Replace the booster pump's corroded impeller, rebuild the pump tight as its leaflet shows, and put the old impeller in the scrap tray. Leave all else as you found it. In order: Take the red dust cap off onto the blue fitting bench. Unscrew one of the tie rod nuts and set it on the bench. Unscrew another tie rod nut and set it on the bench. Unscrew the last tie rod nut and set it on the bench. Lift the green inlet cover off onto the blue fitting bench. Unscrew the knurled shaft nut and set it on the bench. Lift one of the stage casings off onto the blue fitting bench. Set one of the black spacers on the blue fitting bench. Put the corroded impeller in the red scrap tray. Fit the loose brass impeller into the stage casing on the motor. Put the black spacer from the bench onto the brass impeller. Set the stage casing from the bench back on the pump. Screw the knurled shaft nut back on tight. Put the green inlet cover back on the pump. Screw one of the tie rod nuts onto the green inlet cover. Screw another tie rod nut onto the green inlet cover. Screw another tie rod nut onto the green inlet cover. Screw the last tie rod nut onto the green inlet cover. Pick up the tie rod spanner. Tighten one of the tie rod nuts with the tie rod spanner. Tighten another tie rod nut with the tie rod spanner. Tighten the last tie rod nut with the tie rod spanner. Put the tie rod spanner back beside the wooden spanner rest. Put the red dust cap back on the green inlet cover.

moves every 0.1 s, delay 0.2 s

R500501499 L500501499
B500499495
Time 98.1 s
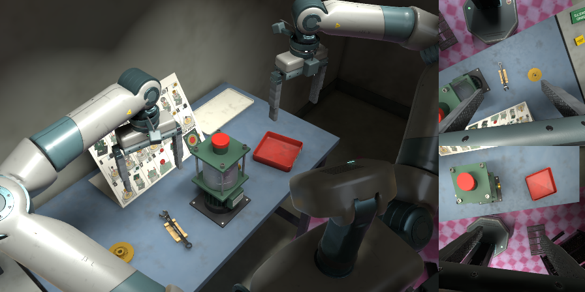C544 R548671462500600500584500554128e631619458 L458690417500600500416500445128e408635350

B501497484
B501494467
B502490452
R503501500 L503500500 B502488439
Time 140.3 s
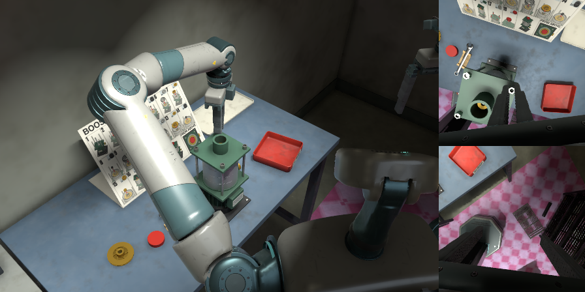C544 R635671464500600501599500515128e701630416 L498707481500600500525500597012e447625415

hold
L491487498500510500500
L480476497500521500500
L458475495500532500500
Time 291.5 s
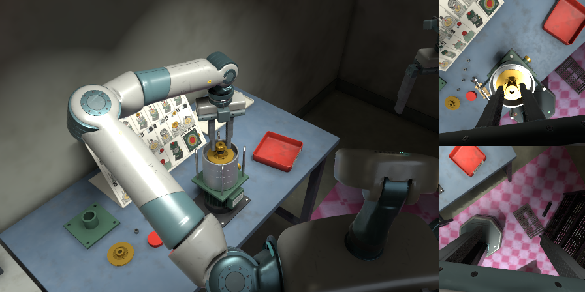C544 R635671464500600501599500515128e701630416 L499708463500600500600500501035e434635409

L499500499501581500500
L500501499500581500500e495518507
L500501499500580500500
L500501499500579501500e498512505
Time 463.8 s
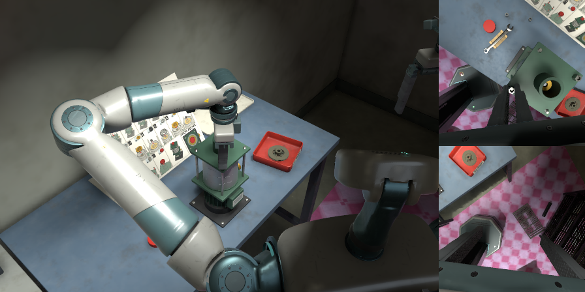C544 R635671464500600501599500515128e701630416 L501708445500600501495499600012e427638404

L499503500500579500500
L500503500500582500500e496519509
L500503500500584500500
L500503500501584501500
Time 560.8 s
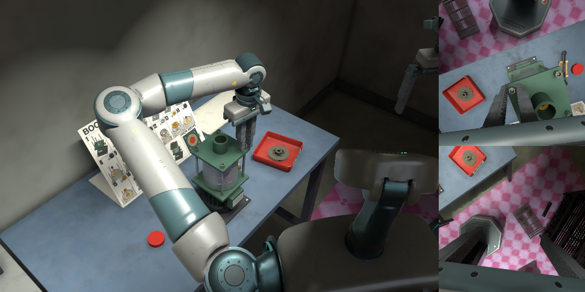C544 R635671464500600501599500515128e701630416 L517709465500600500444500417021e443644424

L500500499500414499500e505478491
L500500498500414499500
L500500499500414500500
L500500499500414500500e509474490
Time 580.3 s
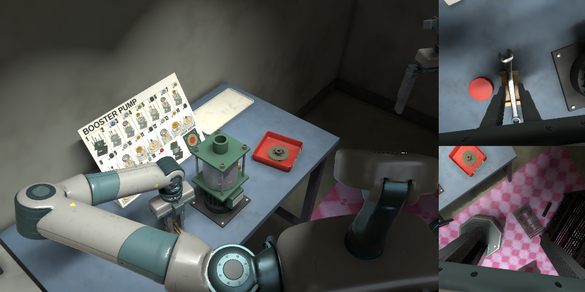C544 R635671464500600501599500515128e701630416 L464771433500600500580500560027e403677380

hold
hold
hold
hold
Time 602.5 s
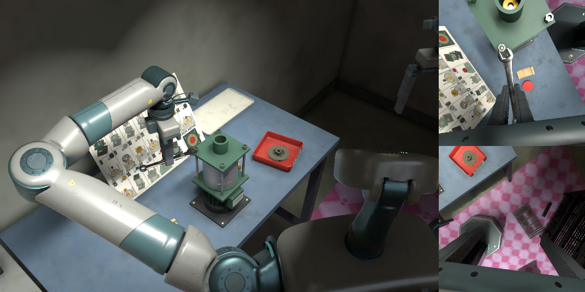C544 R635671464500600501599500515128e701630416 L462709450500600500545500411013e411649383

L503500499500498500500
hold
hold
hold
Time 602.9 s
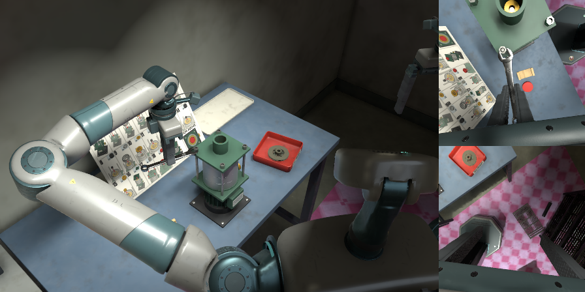C544 R635671464500600501599500515128e701630416 L463709450500600500547500412013e411648384

hold
L502501501
L504501503
L505500504
L504500504500502500500
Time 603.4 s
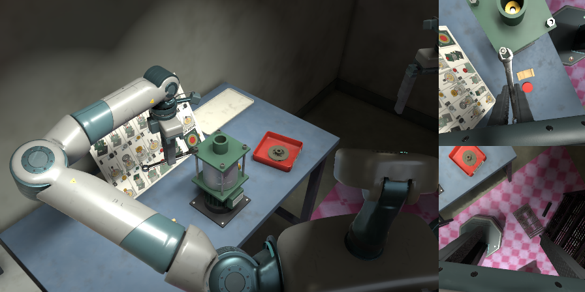C544 R635671464500600501599500515128e701630416 L464710451500600500547500412013e411648384

L500500506500508500500
L497500510500515500500
L495500513500522500500
L495500516501525500500e504500509
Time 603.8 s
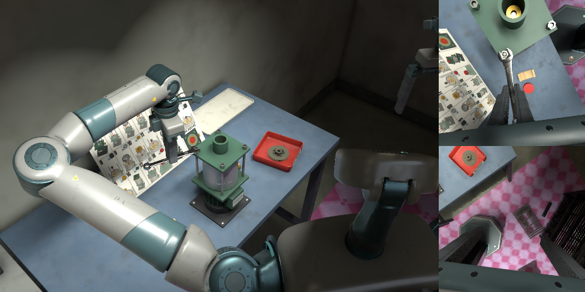C544 R635671464500600501599500515128e701630416 L464709453501600500540499408013e412648386

L496500517501527501500
L497500518501527500500
L498500518501528500500
L499500518501528500500
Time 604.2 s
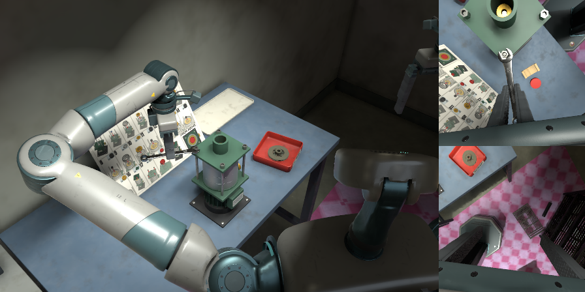C544 R635671464500600501599500515128e701630416 L462709457500600500517499402013e413648389

L500500519501528500500
L502500519501528500500
L503500519501528500500e508499514
L505500518501528500500
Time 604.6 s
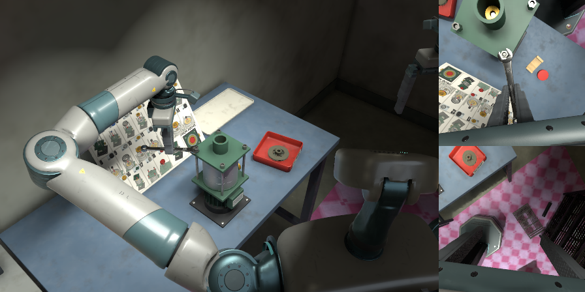C544 R635671464500600501599500515128e701630416 L462709463500600499486499401013e415649393

L506500518502528500500
L507500518502529500500
L509500518502529500500
L510500517502530500500
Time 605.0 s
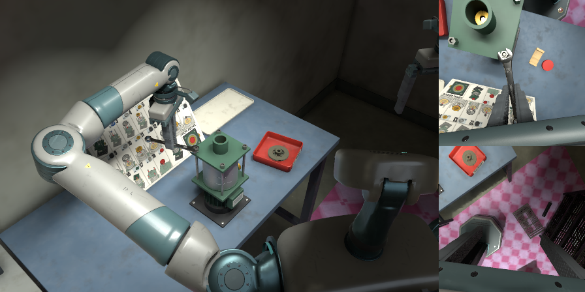C544 R635671464500600501599500515128e701630416 L463709468500600499463499407013e417649397

L511500517501529500500
L513500516501529500500
L514500515501530500500e511498516
L515500515502530500500
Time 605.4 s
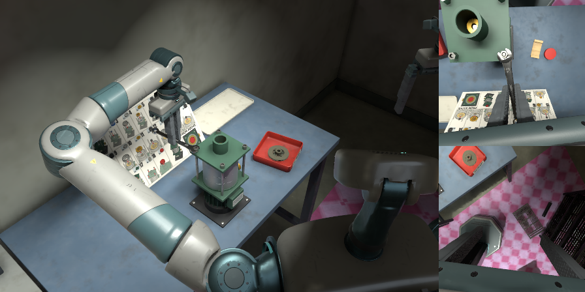C544 R635671464500600501599500515128e701630416 L465709473500600499437499423013e420650402

L517500514502530500500
L518500513502530500500
L519500512502530500500
L519500510502529500500
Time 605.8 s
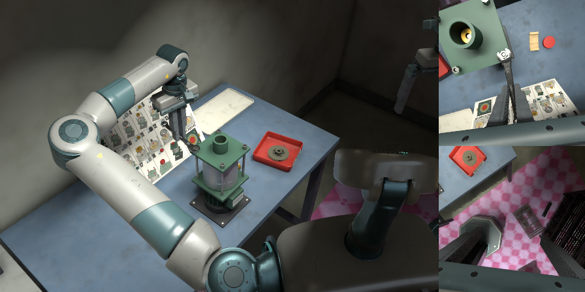C544 R635671464500600501599500515128e701630416 L469709477500600499418499443013e423650406

L516500507502523500500
hold
hold
hold
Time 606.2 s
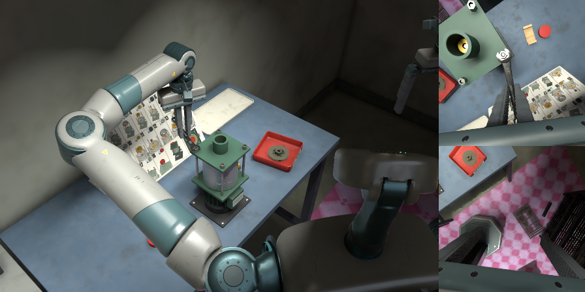C544 R635671464500600501599500515128e701630416 L472709479499600499409499460013e425650409

hold
hold
L504500500501500499500
L501500499501496499500
L499500498501492499500
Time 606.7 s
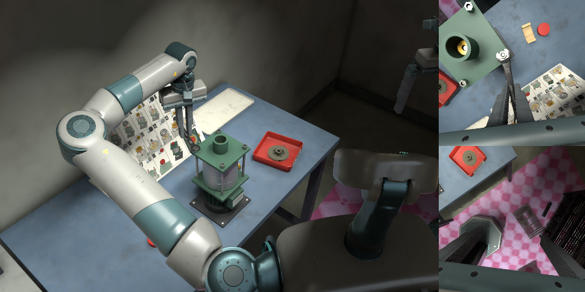C544 R635671464500600501599500515128e701630416 L472709479499600500408499460013e425650410

L497500496501490499500
L496500497501491499500
L496500498
L495500501
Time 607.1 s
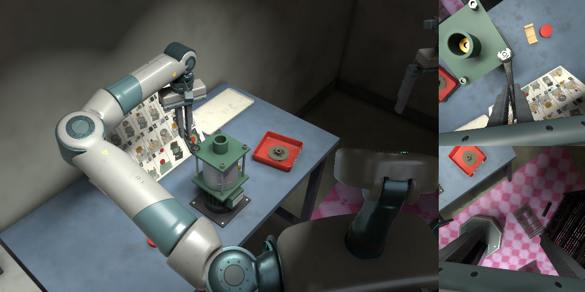C544 R635671464500600501599500515128e701630415 L472709478500600500412500453013e424651408

L494500504
L492500507e503497502
L491499508
L492499506
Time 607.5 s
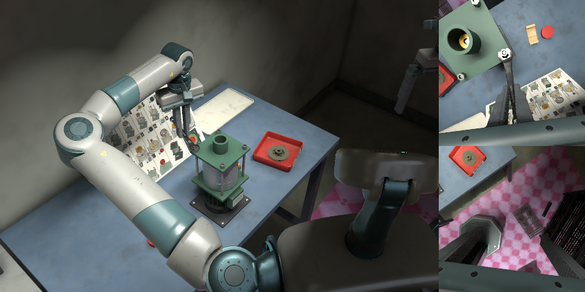C544 R635671464500600501599500515128e701630416 L470709479500600500413500451013e424651408

hold
hold
L499500500
hold
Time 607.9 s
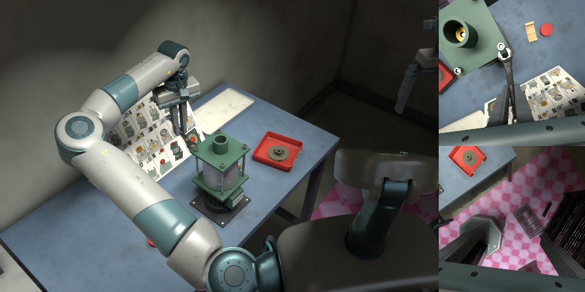C544 R635671464500600501599500515128e701630416 L468709481500600501413500450013e424650408

hold
L500490499
L501479498500496500500
L504469498500478500500
L510465496500456500500e512473499
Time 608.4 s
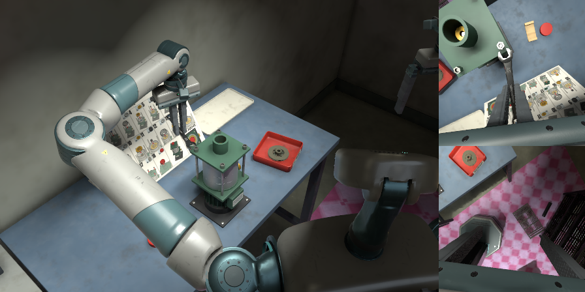C544 R635671464500600501599500515128e701630416 L468708481500600501413500450013e424649408

L521468494500440500500e517466499
L533473491500432500500e520463500
L542479489500430499500e522465502
L548485487500430499500e524467503
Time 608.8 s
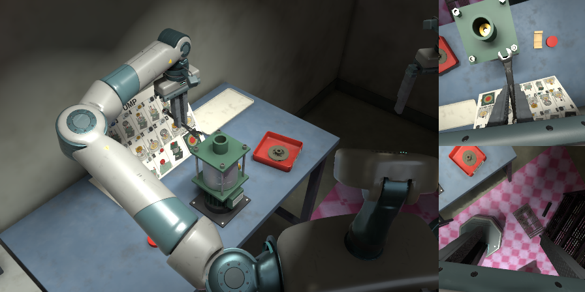C544 R635671464500600501599500515128e701630416 L472697480500600501449500414013e428641408

L550489487500430499500e525469504
L551493486500430499500e527469504
L552496486500429499500e530468504
L553499486500428499500e533467503
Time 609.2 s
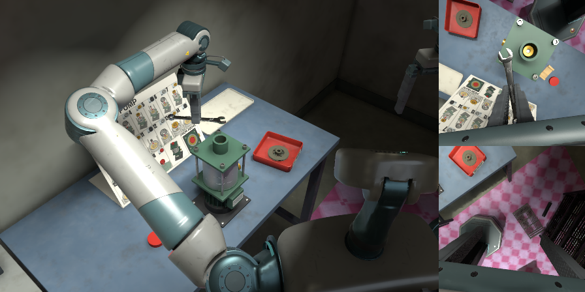C544 R635671464500600501599500515128e701630416 L487693477499600500519501402013e436631409

L554501486500427499500e536466503
L554502486500426499500e539465502
L555503485500426499500e543464501
L556504485500425499500
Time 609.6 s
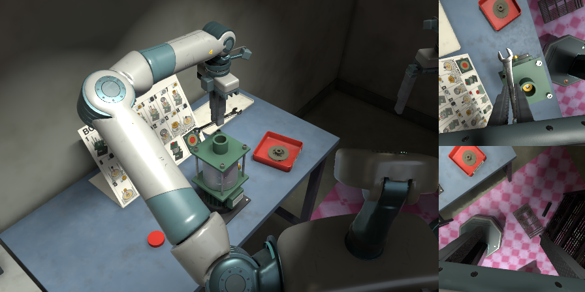C544 R635671464500600501599500515128e701630416 L503693473500600500581500441013e446621410

L556505485501424499500
L557506485500423500500
L556506485500422500500e564461494
L556508485500422499500e570462491
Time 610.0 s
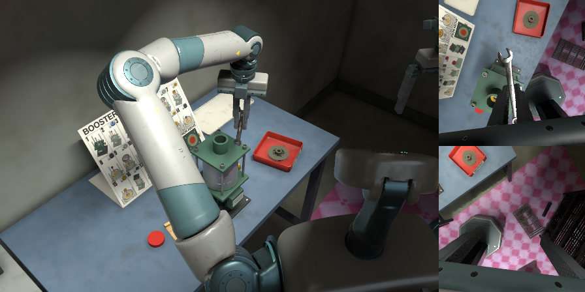C544 R635671464500600501599500515128e701630416 L520694469500600500599500515013e461610410

L553512486500422500500
L545521488501422500500
L533531491501428500500
L519538495501446499500e540495504
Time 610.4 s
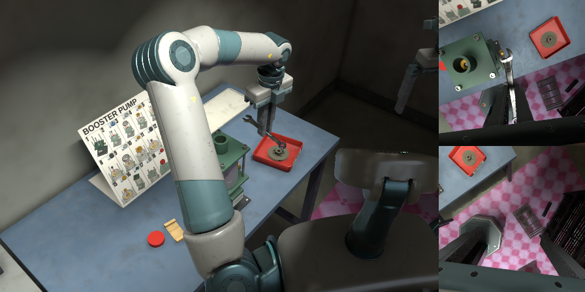C544 R635671464500600501599500515128e701630416 L535697465500600500565500576013e483599408

L509537497500466499500e518505511
L502527498e503508512
L500515498e499506508
Le498502503
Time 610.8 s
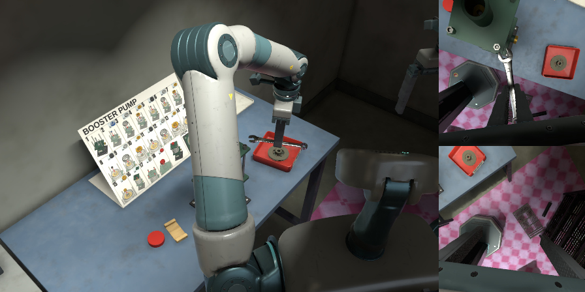C544 R636671464500600501599500515128e701630416 L542707464500600500515500599013e492598409

hold
hold
hold
hold
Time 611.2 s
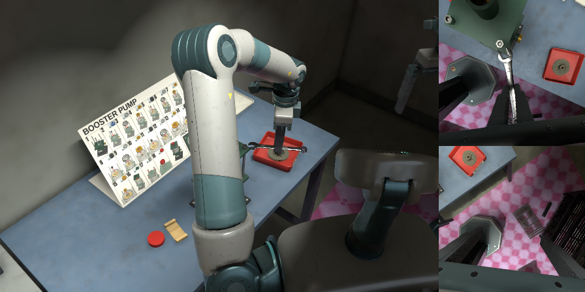C544 R635671464500600501599500515128e701630416 L542709464500600500512500599013e492599410

L497500497501501500500e494501500
L495500495501502500500e489503501
L493501495e485504502
L493501495e484506503
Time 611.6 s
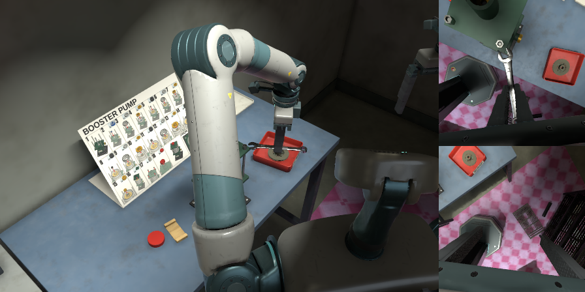C544 R636671464500600501599500515128e701630416 L541709463500600501513499599013e491599410

L494501498e485507505
L496500499e487507506
L497500500e488508507
L497500501e489508507
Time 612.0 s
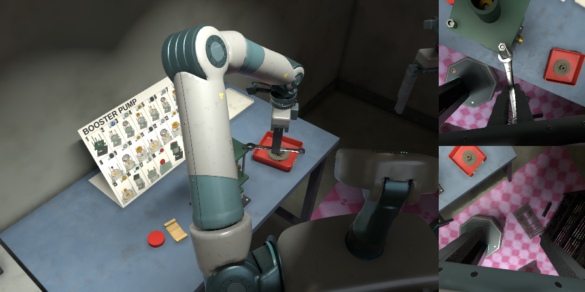C544 R635671464500600501599500515128e701630416 L540709463500600501514499599013e486600411

L497500501e489509507
L498500501e490509507
L497500501500499500500e490508506
L497500501500498500500e490507505
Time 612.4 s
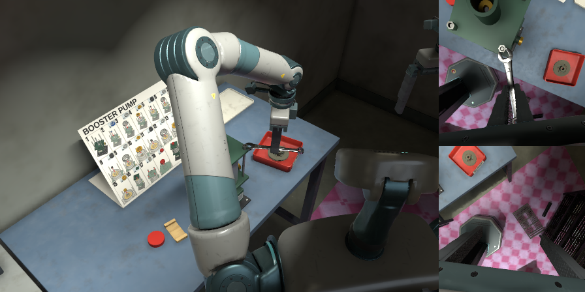C544 R635671464500600501599500515128e701630416 L539709463500600500513500599013e483603413

L497500500e492505504
hold
hold
L499501499
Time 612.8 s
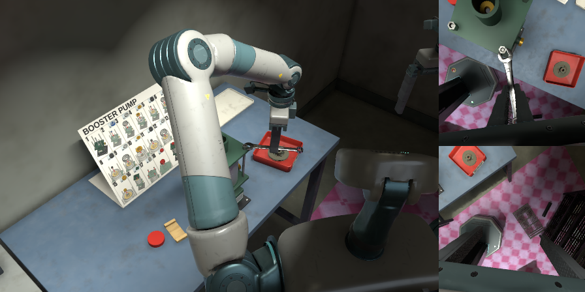C544 R635671464500600501599500515128e701630416 L538709463500600500511500599013e480604414

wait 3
L497500499
L494500498
L493500498
L493500497500502500500
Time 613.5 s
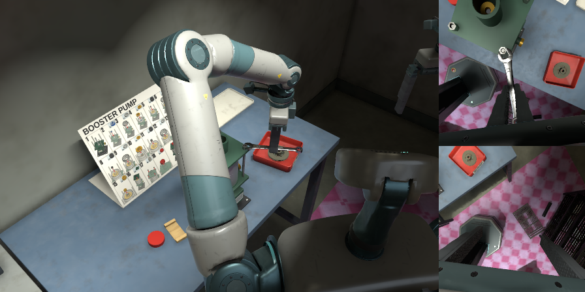C544 R635671464500600501599500515128e701630416 L538709463500600500511500599013e480604414

L494500493500508500500
L495500488500516500500
L495501484500522500500
L494501482500526501500
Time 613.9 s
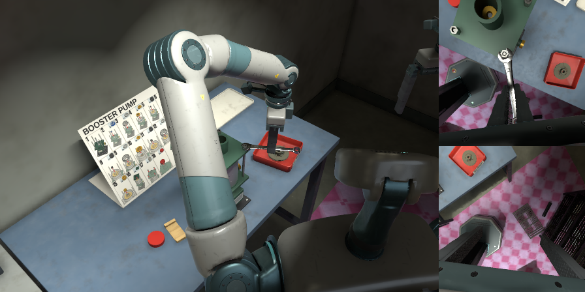C544 R635671464500600501599500515128e701630416 L536709462500600500517500599013e477605413

L493501482500527501500
L492501482500527501500
L491501483500527500500
L490501483500528500500
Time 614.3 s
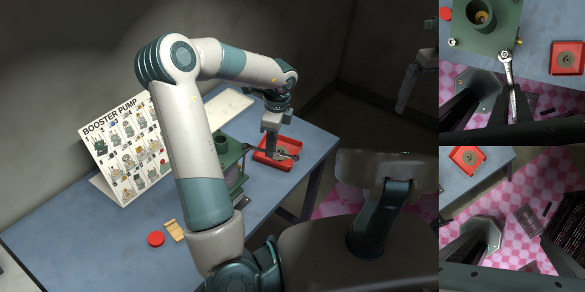C544 R636671464500600501599500515128e701630416 L535709458500600500539500592013e472606412

L488501484500528500500
L487501484500528500500
L486501485500528500500
L485501486500528500500
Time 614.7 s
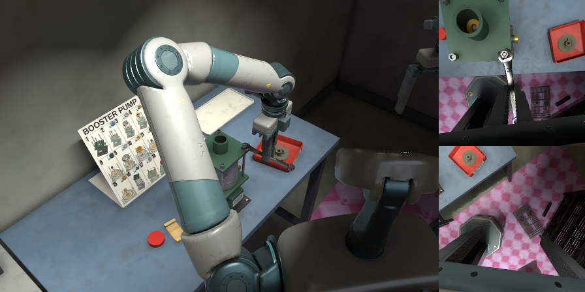C544 R636671464500600501599500515128e701630416 L532709453500600501565499576013e466608411

L484501487500529501500
L483501488500529501500
L482500489500529501500
L481500490500529501500
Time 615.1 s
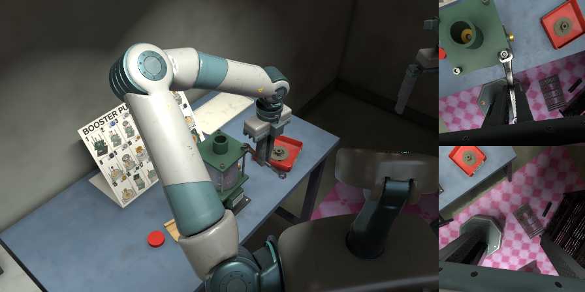C544 R636671464500600501599500515128e701630416 L528709449500600501583499555013e459611410

L481500492500529501500e477513495
L480500493500529501500e478513495
L479500494500529501500e478514495
L479500496500529501500e478514496
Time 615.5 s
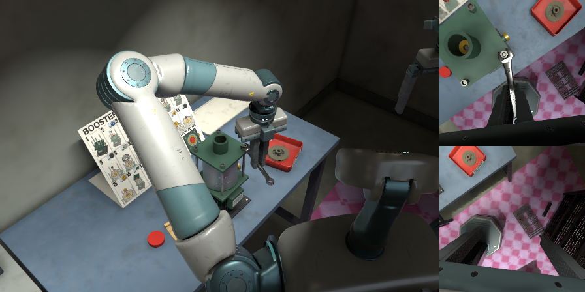C544 R636671464500600501599500515128e701630416 L524709447500600501594499533013e452615409

L478501497500529501500e478515496
L478501498500530501500e479516496
L478501500500530501500e480516496
L479501501500528501500
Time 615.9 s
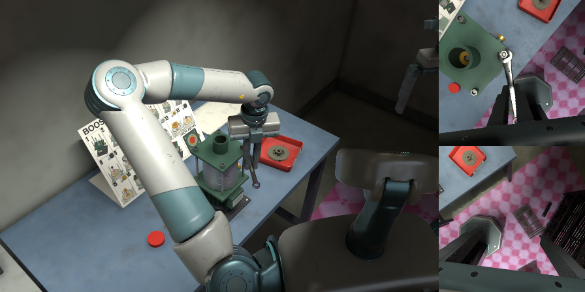C544 R636671464500600501599500515128e701630416 L519709445501600501600499503013e445620408

L483501502500522501500
hold
L492501501
hold
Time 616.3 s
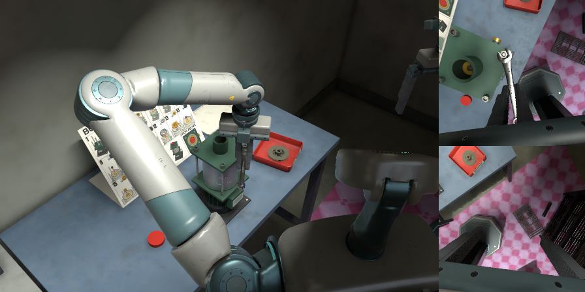C544 R636671464500600501599500515128e701630416 L515709445501600501598499481013e440624407

hold
hold
L500501500500496502500
L504501499500490501500
L505501499500490501500
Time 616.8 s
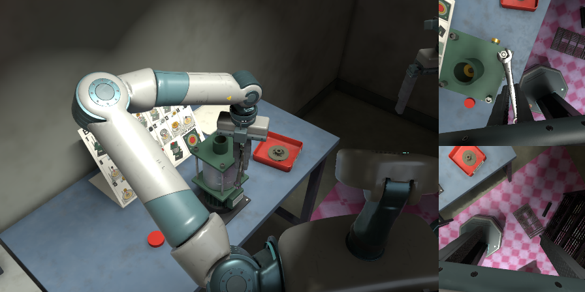C544 R636671464500600501599500515128e701630416 L514709445501600500598499479013e440624407

L504501498
L503500495
L502500491500498500500
L502500487
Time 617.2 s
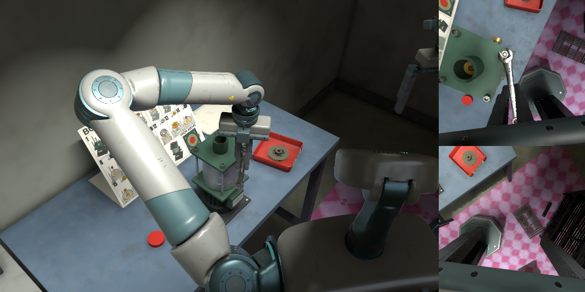C544 R635671464500600501599500515128e700630416 L515710445500600501599500487013e442622407

L502499485500499500500
L502500488
hold
hold
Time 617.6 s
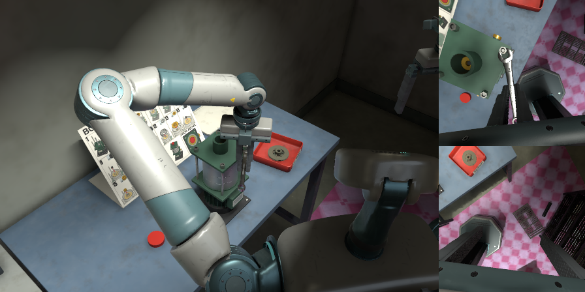C544 R635671464500600501599500515128e701630416 L516709442500600501599500488013e442621406

hold
hold
L500490498
L499479497
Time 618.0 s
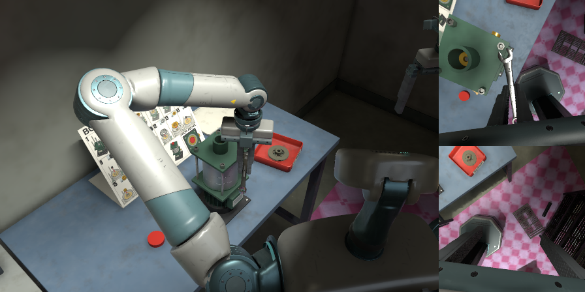C544 R635671464500600501599500515128e701630416 L516709441500600500599500488013e442621406

L496468489500496500500e497485479
L489464478500492500500
L475472465500488500500
L460483456500487500500
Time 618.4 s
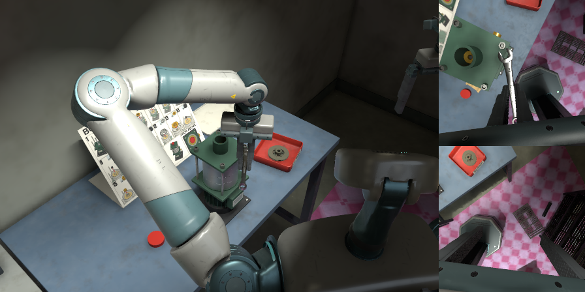C544 R635671464500600500599500515128e701630416 L515702439500600500600500491013e441618401

L443494459500486500500
L432501467500486500500e445528442
L427513479499486500500e446538447
L428527488499485501500
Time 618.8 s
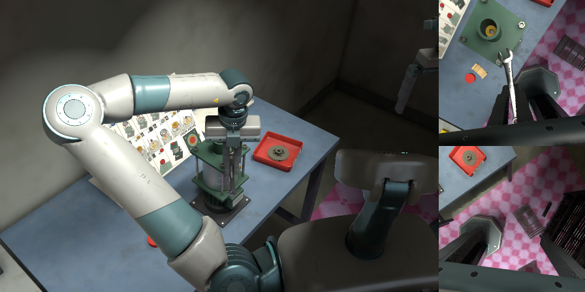C544 R635671464500600501599500515128e701630416 L501698427501600501600499505013e428621385

L437544496499486501500e457553472
L447558502500485501500e463559486
L459569507500486501500e471556497
L467575509500486501500e476556503
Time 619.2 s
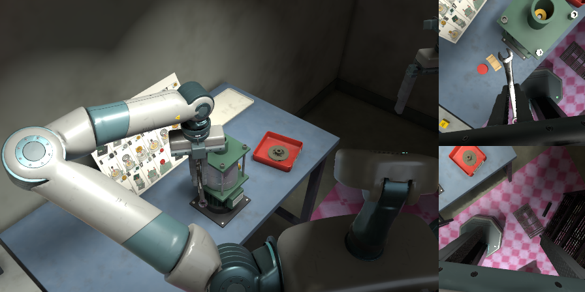C544 R635671464500600501599500515128e701630416 L480710425501600500598499522013e413636374

L473578511500486501500e481554507
L476579511500486501500
L477580512501485500500e486553506
L478580512501485500500e489549506
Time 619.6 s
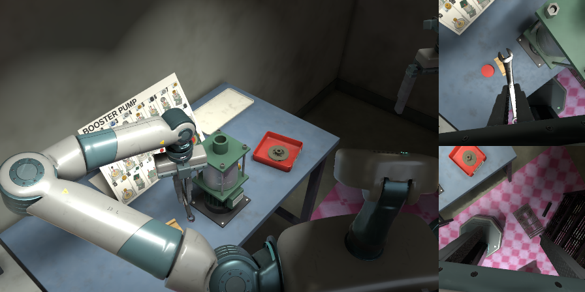C544 R635671464500600501599500515128e701630416 L472730428500600500594500534013e407652376

L479579511501485500500e490550505
L482576509501486500500e493545505
L487567506501487500500e496538506
L492555504501489500500
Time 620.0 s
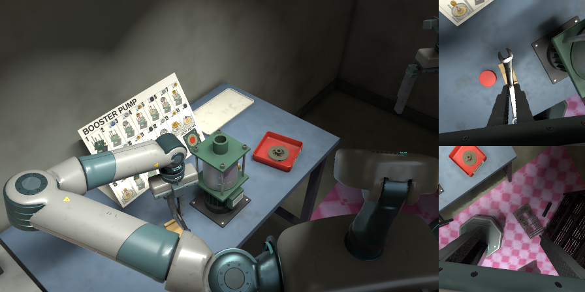C544 R635671464500600501599500515128e701630416 L465756432500600500587500550013e404667378

L496537502501492501500
hold
hold
hold
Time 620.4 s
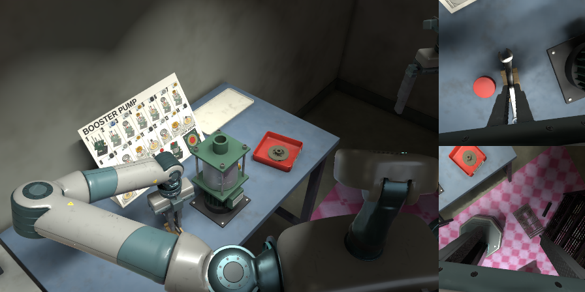C544 R635671464500600501599500515128e701630416 L464767433500600500582500557013e403674379

hold
hold
L500506499
L501510498
L501511498
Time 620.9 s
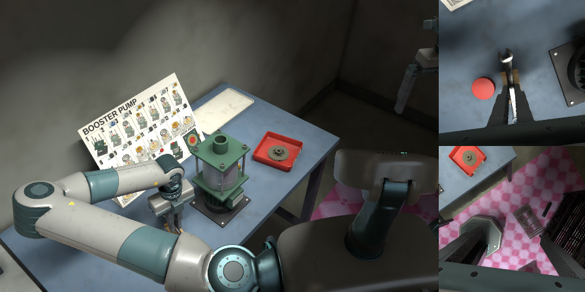C544 R635671464500600501599500515128e701630416 L464768433500600500582500557013e403674380

L500509499
hold
hold
hold
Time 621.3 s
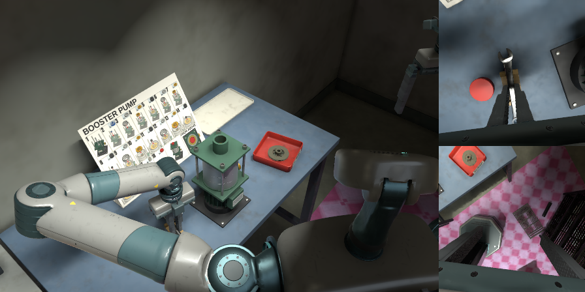C544 R635671464500600501599500515128e701630416 L464771433500600500582500557013e404675380

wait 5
L500502499500500499516
hold
hold
L501501500500500500500
